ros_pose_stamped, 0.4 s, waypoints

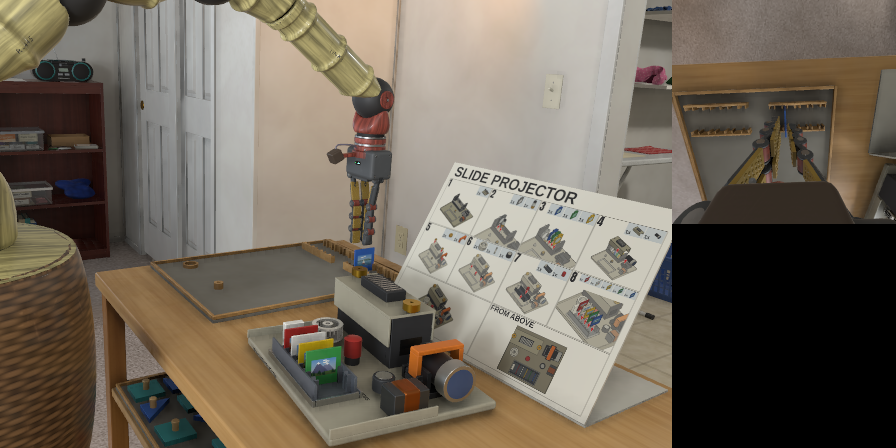R 783 5 86, -1 0 -100, -13 -99 0, 12. Base. Camera -126 -936 435, 64 73 -24, 76 -65 5
pose: {position: {x: 0.7827, y: 0.0054, z: 0.0858}, orientation: {x: 0.998, y: -0.067, z: -0.006, w: 0.000}}
gripper: {position: 0.0120}
base: {forward: 0.0000, left: 0.0000, turn_left: 0.000}

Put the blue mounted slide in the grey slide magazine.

pose: {position: {x: 0.7850, y: 0.0024, z: 0.0637}, orientation: {x: 0.998, y: -0.067, z: -0.005, w: -0.001}}
